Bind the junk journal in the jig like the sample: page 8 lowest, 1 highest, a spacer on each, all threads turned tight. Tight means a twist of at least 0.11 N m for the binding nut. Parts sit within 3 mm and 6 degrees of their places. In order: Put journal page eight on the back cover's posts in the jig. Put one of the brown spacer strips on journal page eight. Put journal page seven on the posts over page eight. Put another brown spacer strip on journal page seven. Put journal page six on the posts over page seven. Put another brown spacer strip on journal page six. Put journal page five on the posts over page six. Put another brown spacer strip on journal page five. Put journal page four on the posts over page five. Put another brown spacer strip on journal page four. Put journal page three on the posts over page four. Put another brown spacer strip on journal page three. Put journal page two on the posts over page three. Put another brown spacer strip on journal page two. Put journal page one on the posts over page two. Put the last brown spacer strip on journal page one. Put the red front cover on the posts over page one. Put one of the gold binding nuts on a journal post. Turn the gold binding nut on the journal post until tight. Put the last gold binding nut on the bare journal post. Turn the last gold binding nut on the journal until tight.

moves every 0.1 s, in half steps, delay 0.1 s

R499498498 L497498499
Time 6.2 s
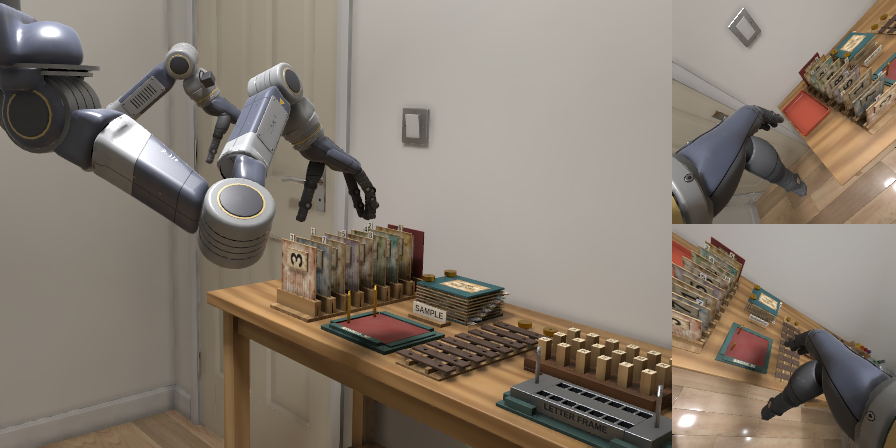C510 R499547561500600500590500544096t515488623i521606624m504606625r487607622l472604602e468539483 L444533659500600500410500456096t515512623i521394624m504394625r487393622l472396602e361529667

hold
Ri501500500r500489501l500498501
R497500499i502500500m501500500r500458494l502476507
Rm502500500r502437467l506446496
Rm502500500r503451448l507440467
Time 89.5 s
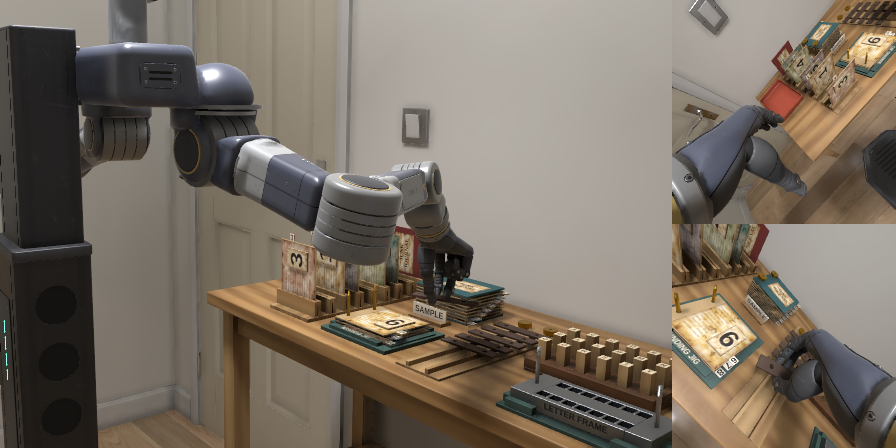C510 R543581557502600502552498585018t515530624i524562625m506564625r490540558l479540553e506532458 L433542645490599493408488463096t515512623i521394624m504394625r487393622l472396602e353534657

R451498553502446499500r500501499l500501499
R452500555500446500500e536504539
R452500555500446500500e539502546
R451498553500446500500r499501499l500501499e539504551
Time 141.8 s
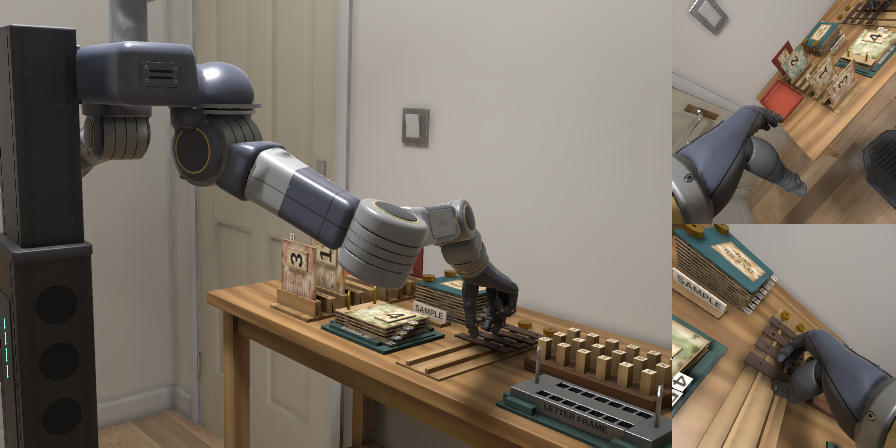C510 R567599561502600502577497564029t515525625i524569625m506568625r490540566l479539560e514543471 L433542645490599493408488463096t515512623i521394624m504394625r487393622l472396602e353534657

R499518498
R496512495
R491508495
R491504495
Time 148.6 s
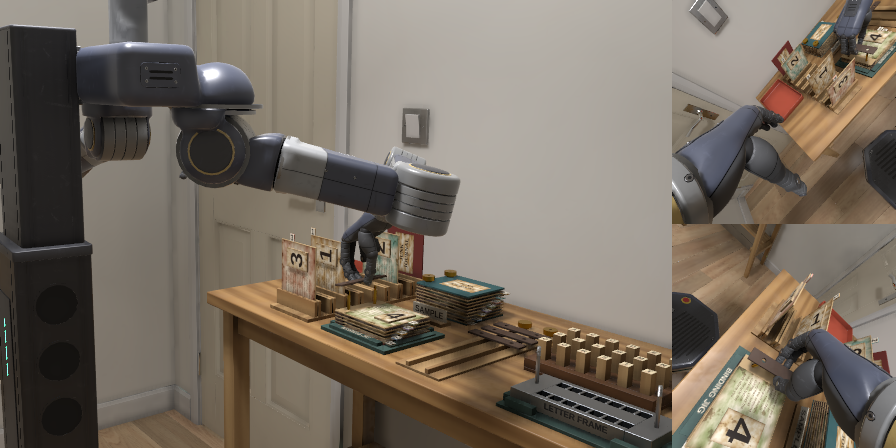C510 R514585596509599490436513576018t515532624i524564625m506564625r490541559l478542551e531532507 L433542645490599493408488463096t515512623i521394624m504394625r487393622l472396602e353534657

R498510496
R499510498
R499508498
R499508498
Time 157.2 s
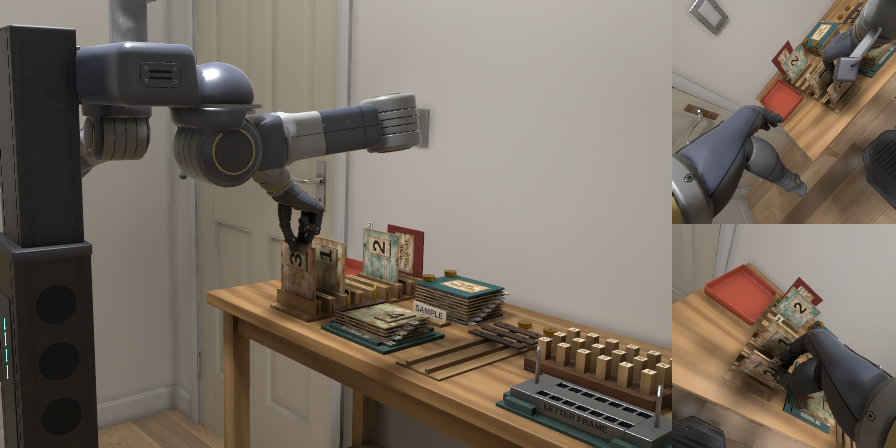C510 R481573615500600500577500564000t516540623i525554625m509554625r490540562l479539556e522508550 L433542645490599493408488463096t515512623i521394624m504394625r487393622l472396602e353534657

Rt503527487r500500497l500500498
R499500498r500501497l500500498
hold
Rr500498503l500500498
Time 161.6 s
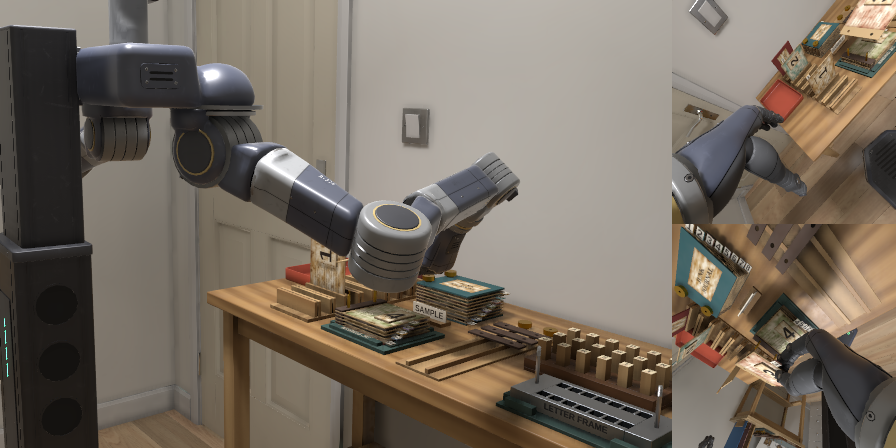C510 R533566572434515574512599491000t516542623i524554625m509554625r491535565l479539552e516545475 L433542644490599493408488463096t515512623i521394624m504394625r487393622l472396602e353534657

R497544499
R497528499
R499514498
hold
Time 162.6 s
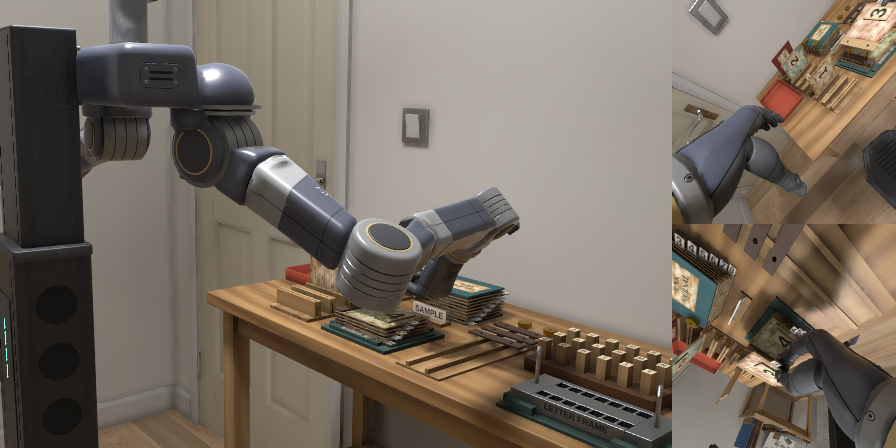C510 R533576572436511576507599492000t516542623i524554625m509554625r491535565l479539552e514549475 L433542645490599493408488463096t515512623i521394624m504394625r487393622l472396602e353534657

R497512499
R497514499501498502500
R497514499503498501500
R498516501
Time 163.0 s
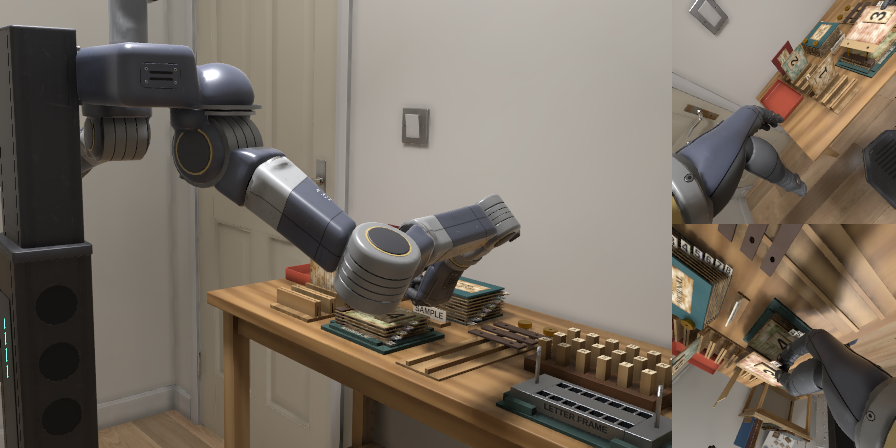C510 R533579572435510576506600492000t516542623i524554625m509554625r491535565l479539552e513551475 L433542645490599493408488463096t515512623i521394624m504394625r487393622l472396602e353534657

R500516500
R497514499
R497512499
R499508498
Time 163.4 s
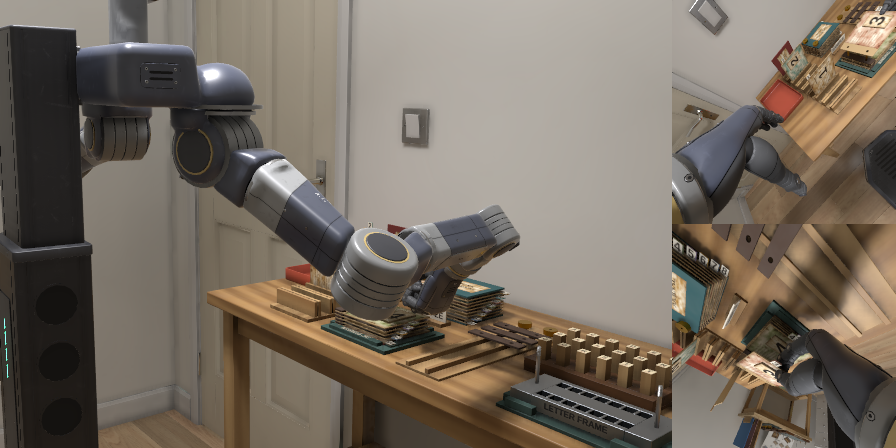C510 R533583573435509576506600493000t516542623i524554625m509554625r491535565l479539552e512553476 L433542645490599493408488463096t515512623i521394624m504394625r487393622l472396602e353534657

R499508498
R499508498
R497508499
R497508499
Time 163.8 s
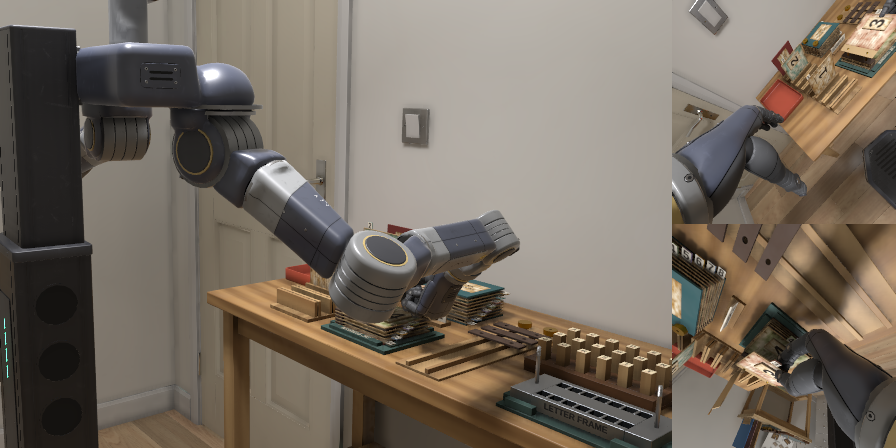C510 R533585572435509576506600493000t516542623i524554625m509554625r491535565l479539552e512554476 L433542645490599493408488463096t515512623i521394624m504394625r487393622l472396602e353534657

R499508498
R500510500
R498508501497500497500
R496504500491500495500
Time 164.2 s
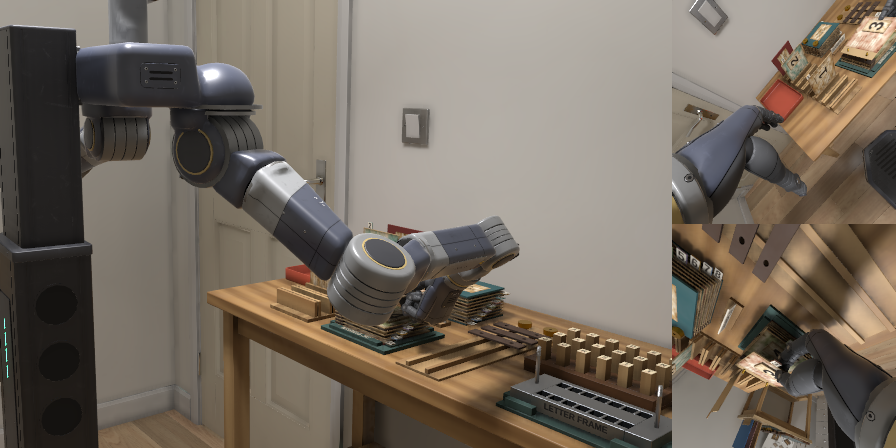C510 R533587573436510576507599492000t516542623i524554625m509554625r491535565l479539552e512555477 L433542645490599493408488463096t515512623i521394624m504394625r487393622l472396602e353534657

R496502500491500493500
R496502502492500492500
Re506488500
hold
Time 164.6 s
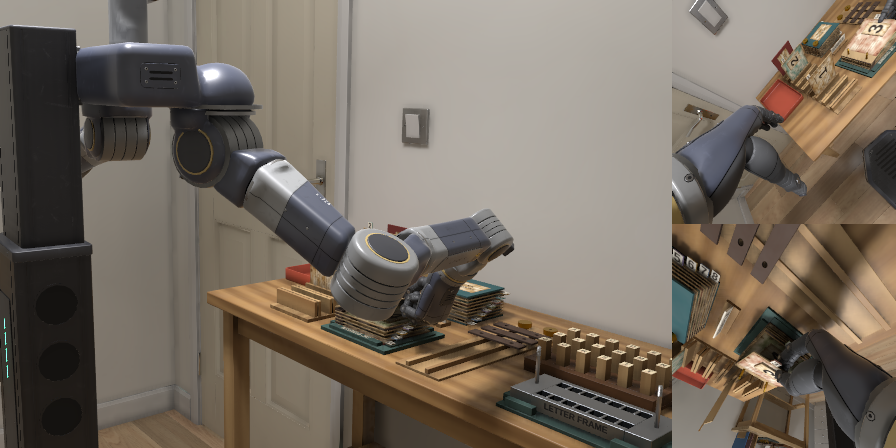C510 R533588573436517575511598487000t516542623i524554625m509554625r491535565l479539552e513553477 L433542645490599493408488463096t515512623i521394624m504394625r487393622l472396602e353534657

hold
hold
Rt501513495i498493497m498492496r500499501
Rt500499500i500499500m500499500r500500501
R499498498497500497500t500499500i500501500m500501500r500500499
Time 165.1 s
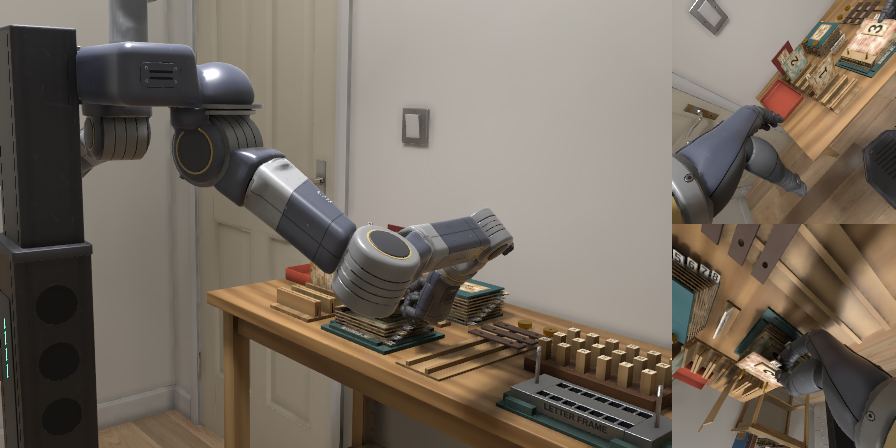C510 R533588573436517575511598487000t516541623i524554625m509554625r491535565l479539552e513552476 L433542645490599493408488463096t515512623i521394624m504394625r487393622l472396602e353534657

R499496498492500492500t500498500i500503500m500503500r500501499
R497496499487500490500t500497499i500504499m500504499
R497496499484500487500t500492500i500508500m501510499r500501500l500500502
R502496495483500485500t499487501i500511500m499512499r500502500l500499503
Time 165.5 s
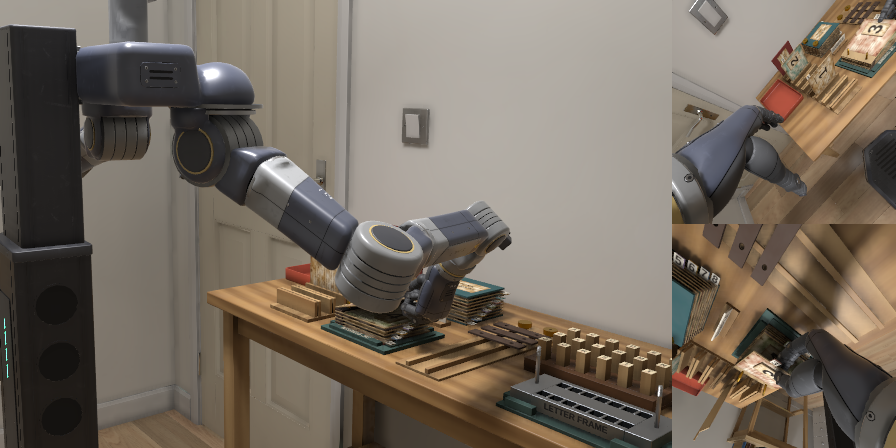C510 R533588573437525574515597481004t516538623i524557625m510557626r491535565l479539552e514550476 L433542645490599493408488463096t515512623i521394624m504394625r487393622l472396602e353534657

R508498488484500487500m498509500l500501504
R512500482490500491500l500500504
R517500480495498493500m498501500r499502500
R521494483498492490500l500499502
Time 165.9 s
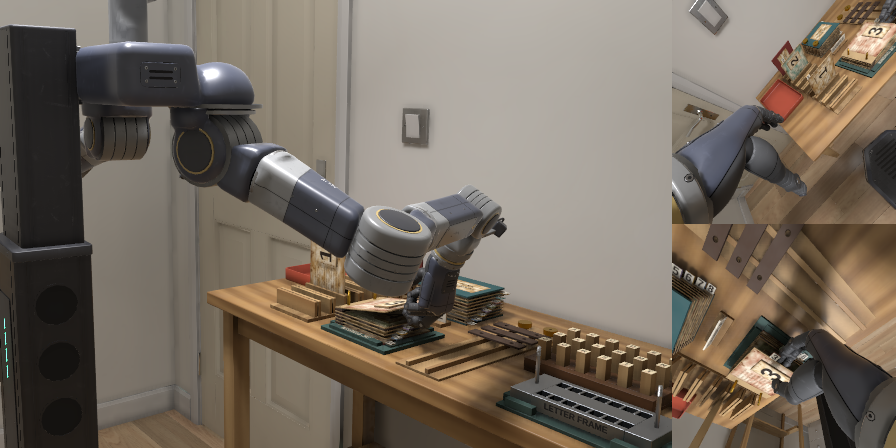C510 R535588570440539570525592470028t515526624i524568625m508569625r491537565l479539557e517545476 L433542645490599493408488463096t515512623i521394624m504394625r487393622l472396602e353534657

R524484490499482483500m499500500l500500502
R529470496498472475500t500499500r500501501e523462512
R533458501497466467500r500501501e529448518
R536468502497462462500r500501501
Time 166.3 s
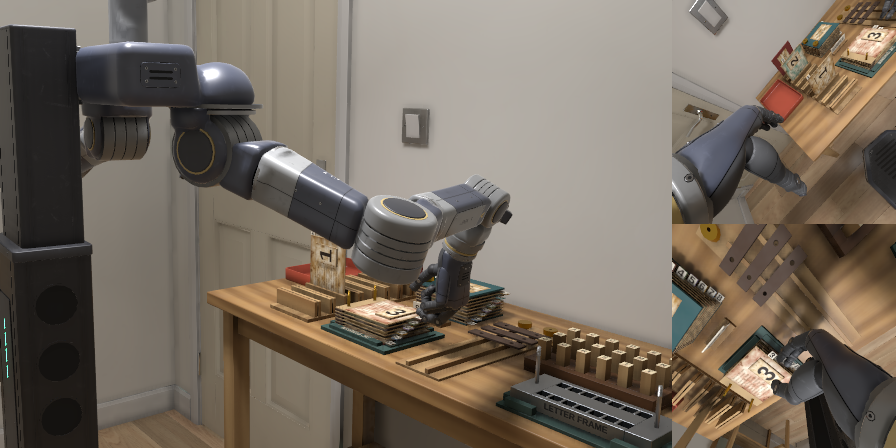C510 R540585568437547562539588473028t515525624i524568625m507569625r490539565l478539559e519540477 L433542644490599493408488463096t515512623i521394624m504394625r487393622l472396602e353534657

R534484503497462462500
R534492503497462462500
R534494503497460462500
R534496503497460462500
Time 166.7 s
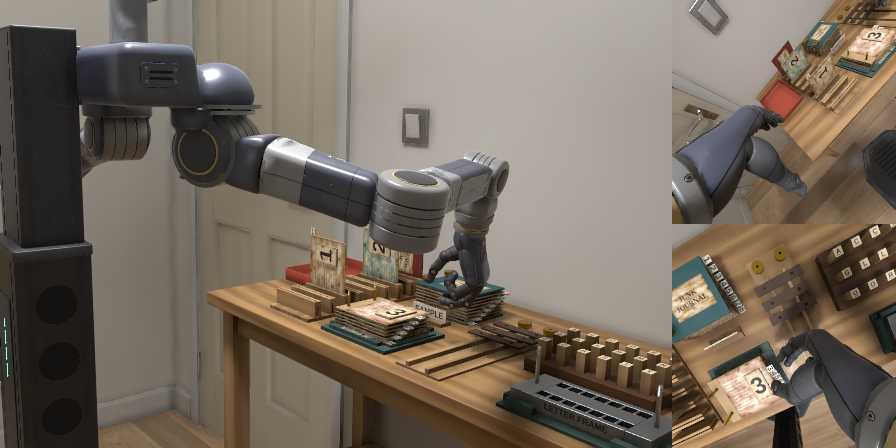C510 R549581568438567541569572487029t515525624i524568625m507569625r490540566l478539559e524532480 L433542645490599493408488463096t515512623i521394624m504394625r487393622l472396602e353534657

R531496502497462462500e507478506
R531496502497462462500
R530496500499462461500
R530496500499462461500
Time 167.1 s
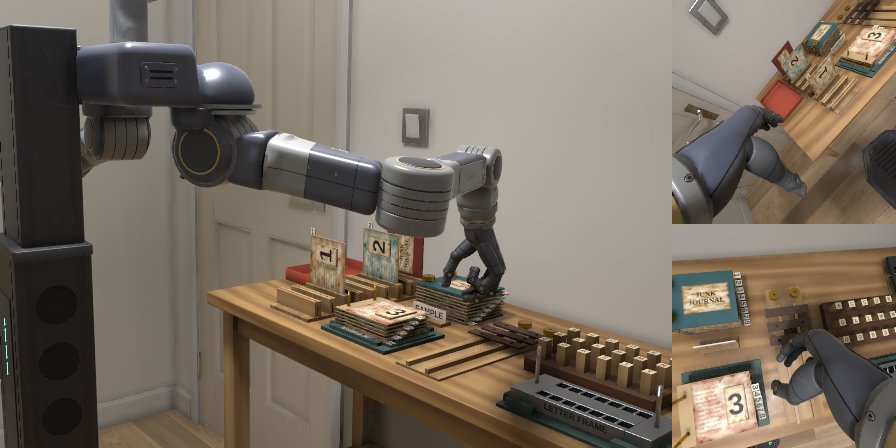C510 R558581568453586520588546513029t515525624i524568625m507569625r490540566l478539559e525528482 L433542645490599493408488463096t515512623i521394624m504394625r487393622l472396602e353534657

R530496500497462462500
R530496500497462462500e497494493
R530498500497462462500e495496489
R530508498497462462500e493506488
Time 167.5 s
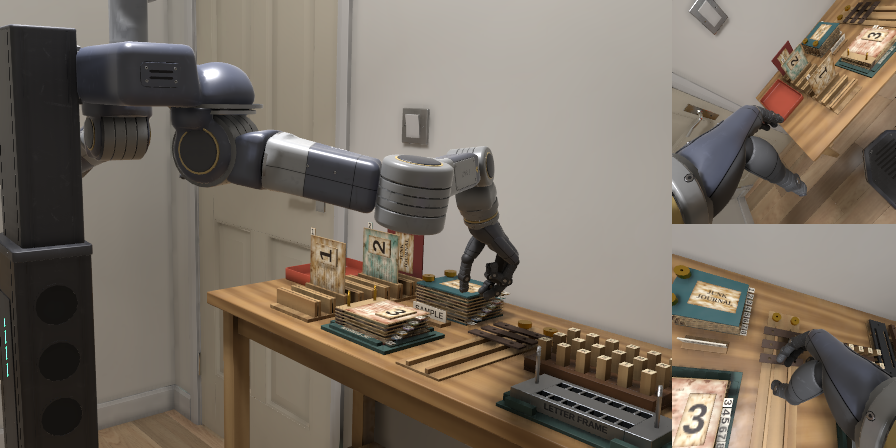C510 R566581568476597507590520540029t515525624i524568625m507569625r490540566l478539559e524527480 L433542645490599493408488463096t515512623i521394624m504394625r487393622l472396602e353534657

R528522499498462464500e490518487
R523548499498470470500e489530489
R514568498500478478500e490538496
R506558500500488489500
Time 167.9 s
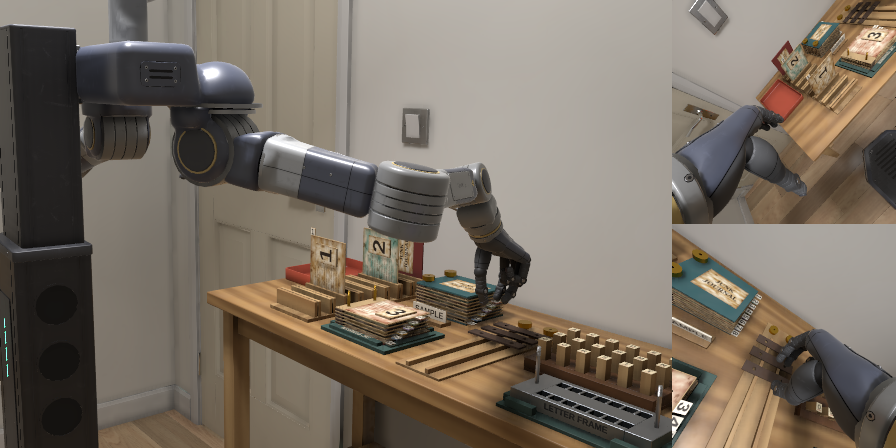C510 R572587568497600502580501560029t515525624i524568625m507569625r490540566l478539559e523531478 L433542645490599493408488463096t515512623i521394624m504394625r487393622l472396602e353534657

R502536499
R499516498
hold
hold
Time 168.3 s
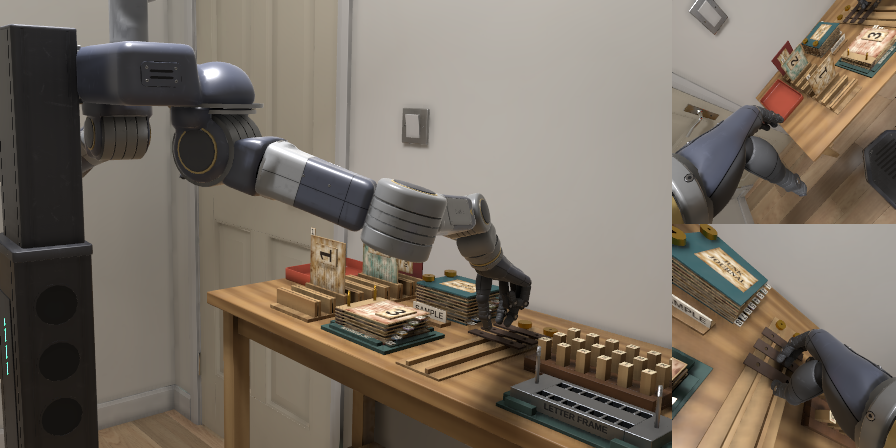C510 R574596568501600501577498564029t515525624i524568625m507569625r490540566l478539559e521536478 L433542645490599493408488463096t515512623i521394624m504394625r487393622l472396602e353534657

R497498499
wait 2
R497504499
R497510499
R499516498
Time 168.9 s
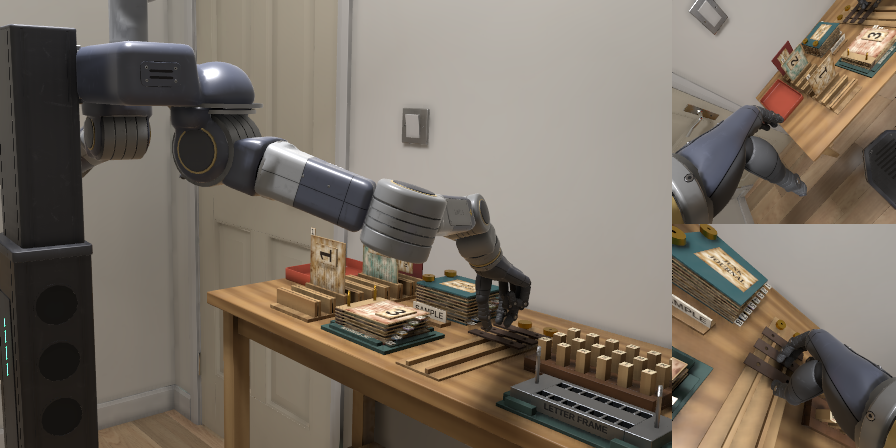C510 R573597568501600502577498564029t515525624i524568625m507569625r490540566l478539559e521536478 L433542645490599493408488463096t515512623i521394624m504394625r487393622l472396602e353534657

R499520498
R497520499
R497518499
R494512496
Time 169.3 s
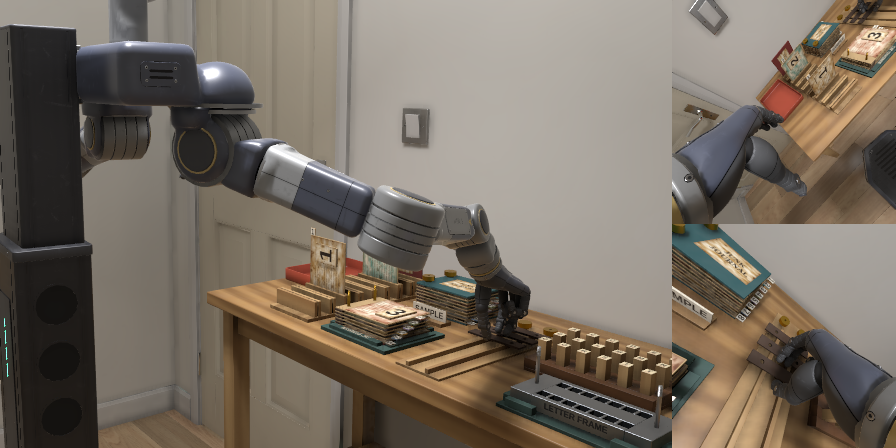C510 R573601568501600501577498564029t515525624i524568625m507569625r490540566l478539559e521539478 L433542645490599493408488463096t515512623i521394624m504394625r487393622l472396602e353534657

R493508494
R492504492
R493502494
hold
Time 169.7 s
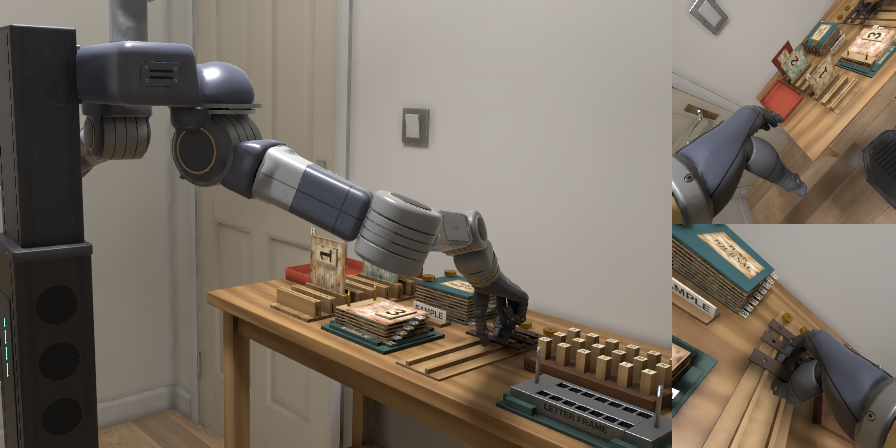C510 R572603566502600502577498564029t515525624i524568625m507569625r490540566l478539559e519540477 L433542645490599493408488463096t515512623i521394624m504394625r487393622l472396602e353534657

R497500499
hold
hold
Rt500503500i499497500m500497500
Ri499496500m500496500
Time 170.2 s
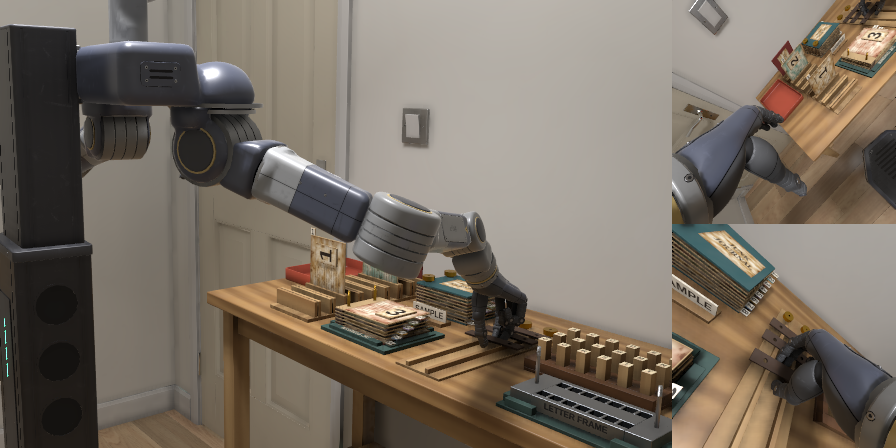C510 R572604566501600502577498564028t515525624i524568625m507568625r490540566l478539559e519540477 L433542645490599493408488463096t515512623i521394624m504394625r487393622l472396602e353534657

Rt500503500i500496500m500496500
Rt500503500i500496500m500496500
Ri500496500m500496500
Rt500498500i500496500m500496500
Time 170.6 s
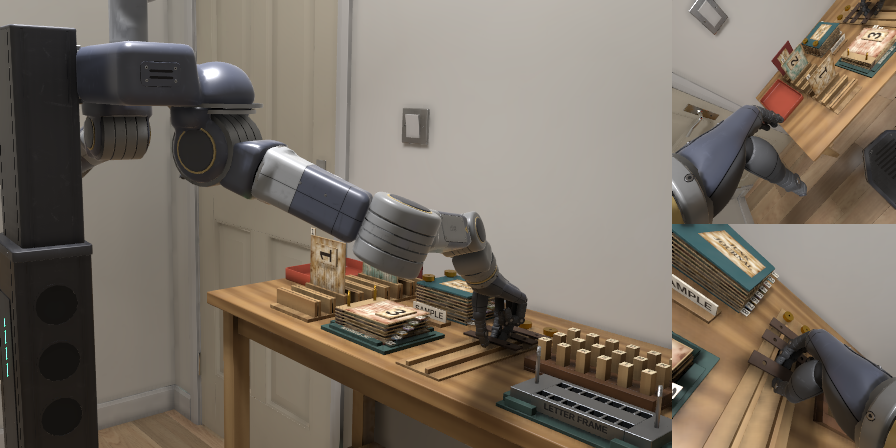C510 R572604566501600502577498564020t515528624i524563625m507564625r490540566l478539559e519540477 L433542645490599493408488463096t515512623i521394624m504394625r487393622l472396602e353534657

Rt500502500i500499500m500499500
Rt500508498i500499499m500499499r500501498l500500499
Rt501514496i499497498m499497498r500500497l501500497
Rt501513497i499495499m499495498r500500497
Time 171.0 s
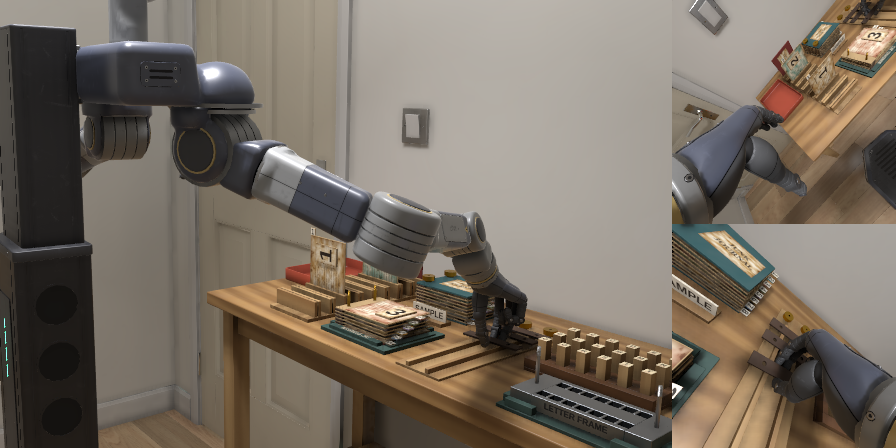C510 R572604566501600502577498564019t515529624i524562625m507563625r490540565l478539558e519540477 L433542645490599493408488463096t515512623i521394624m504394625r487393622l472396602e353534657

R499496498i499494499m500494498r500500497l501501497
R497486499t501510498i499493498r500500497e504488498
R497470499r500500497l500501498e505480496
R493438503500496500500t501511497r500500497l500500498e508466492
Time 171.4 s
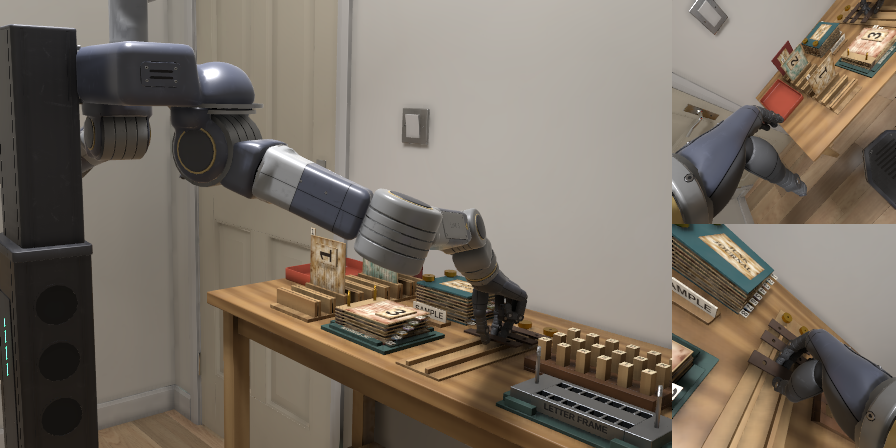C510 R572601566501600502577498564018t515529624i523562625m507562625r490540561l479540555e520538477 L433542645490599493408488463096t515512623i521394624m504394625r487393622l472396602e353534657

R483410507501488497500e509450490
R463410516500472500500i499495499r500501497l500501498
R446424525500458500500
R435456532500450500500
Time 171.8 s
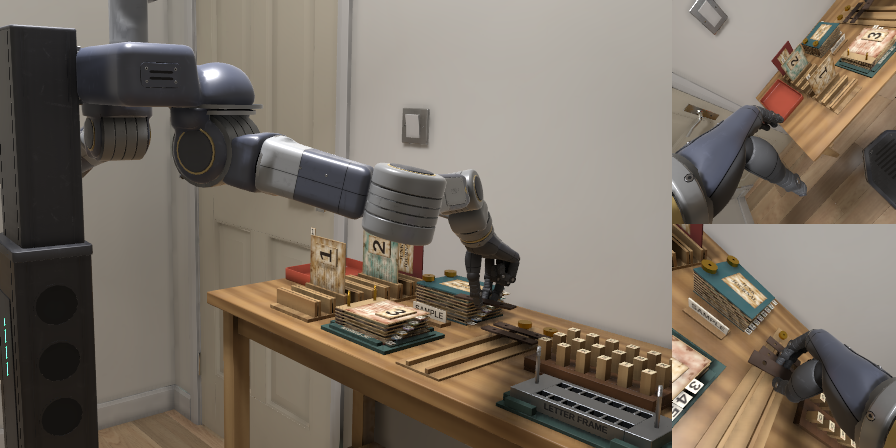C510 R566584569502600502566497575018t515530624i523562625m507562625r490541558l479541552e521530475 L433542645490599493408488463096t515512623i521394624m504394625r487393622l472396602e353534657

R432484533500446500500m499495498r499501499l500501499
R430496536501446502500
R430500536501446502500e509512520
R428500535500446500500r500502499e511512526
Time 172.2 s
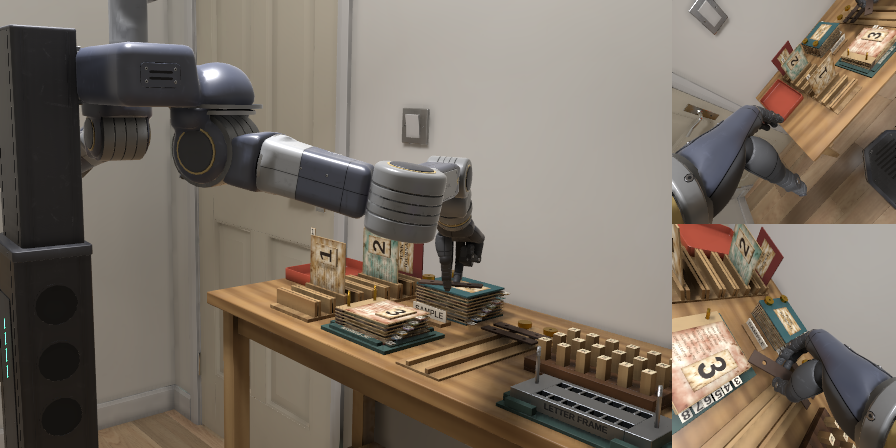C510 R549580578500600503526497596018t515530624i523562626m506562625r490542556l478542551e522530476 L433542645490599493408488463096t515512623i521394624m504394625r487393622l472396602e353534657

R428500535500444500500e513514531
R430500534500444500500e515514535
R432500533500446500500e515516541
R430498534500446500500e516512543
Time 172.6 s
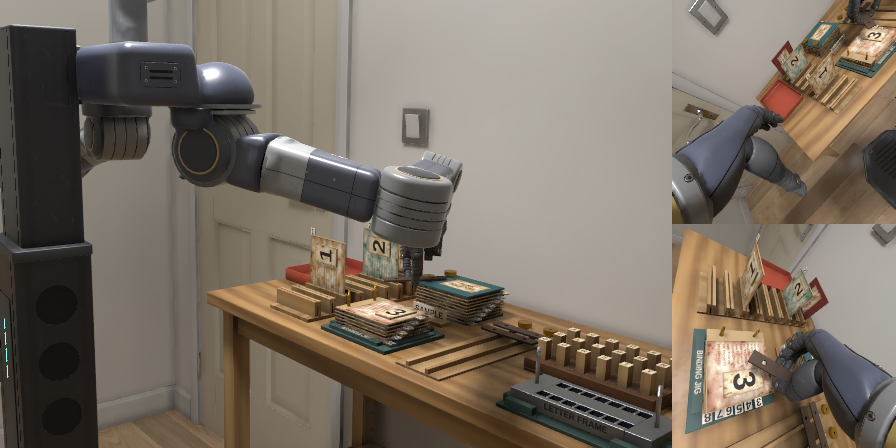C510 R534580586500600502484498599018t515530624i523562626m506562625r490543556l478542551e525533484 L433542645490599493408488463096t515512623i521394624m504394625r487393622l472396602e353534657

R430498534500446500500e517510551
R430500534500446500500e517512560
R433500533501448502500e515508561
R444504528501456502500
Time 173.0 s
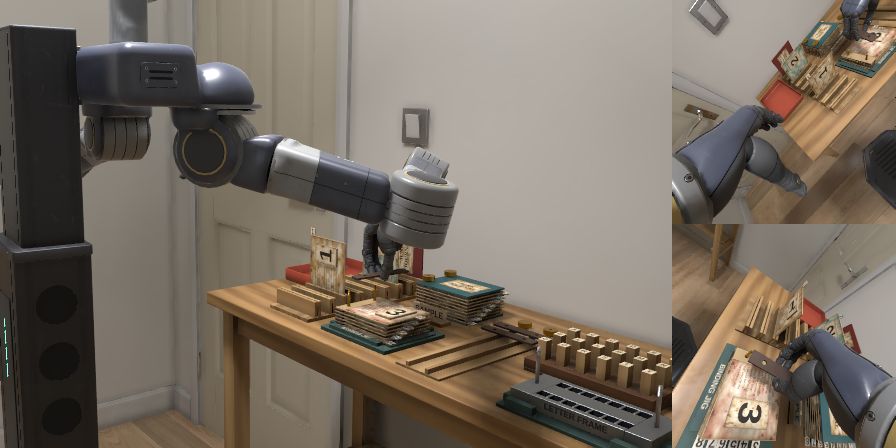C510 R518580594499600502446497584018t515530624i523562626m506562625r490543556l478542551e529534496 L433542645490599493408488463096t515512623i521394624m504394625r487393622l472396602e353534657

R458506520500468500500
R478506509500484500500
R492508501
R498508496
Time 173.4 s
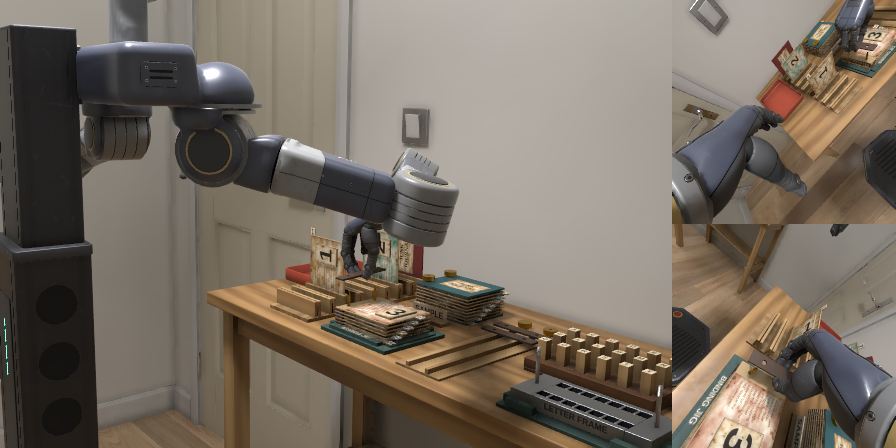C510 R513582597498600502434497575018t515530624i523562626m506562625r490543556l478542551e529536502 L433542645490599493408488463096t515512623i521394624m504394625r487393622l472396602e353534657

R498506496502500499500
R499504498
hold
hold
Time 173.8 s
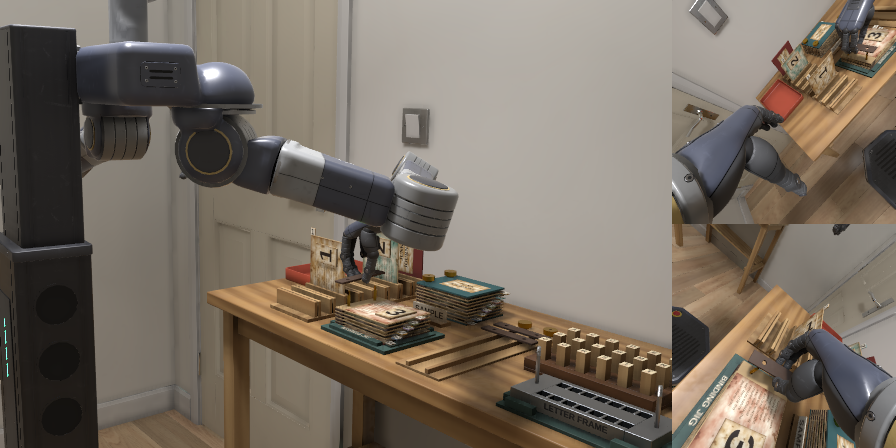C510 R513583597498600502434497575018t515530624i523562626m506562625r490543556l478542551e529537502 L433542645490599493408488463096t515512623i521394624m504394625r487393622l472396602e353534657

R499500498
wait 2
Rt500511497i500494498r500499502
hold
Ri499494498
Rt501511497r500499502
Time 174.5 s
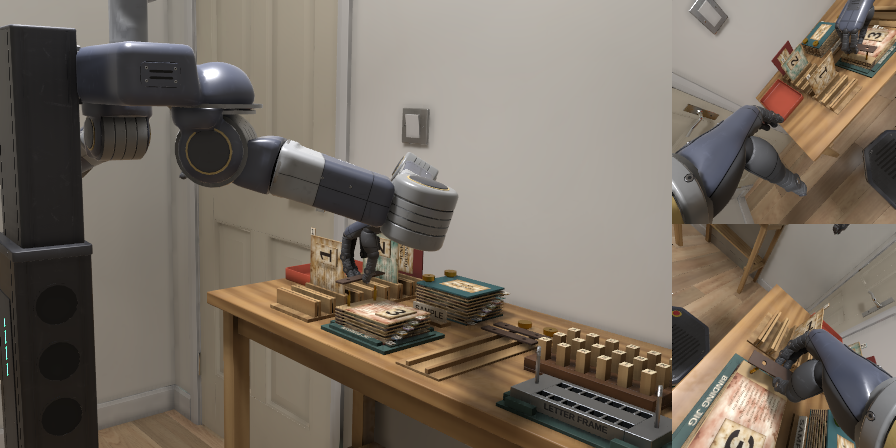C510 R513583597498600502434497575018t515530624i524562625m506563625r490542557l478542551e529537502 L433542645490599493408488463096t515512623i521394624m504394625r487393622l472396602e353534657

hold
hold
Rr500499501
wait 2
R499502498494502496500
